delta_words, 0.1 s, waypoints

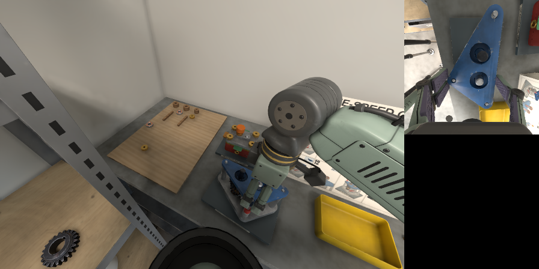R 141 363 178, 0 100 0, 56 0 83, 90. Base. Head 3 44. Camera 492, 0 69 72, 100 0 0

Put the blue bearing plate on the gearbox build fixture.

R down 7 tipaway 0 close 9 B501500500 E501500
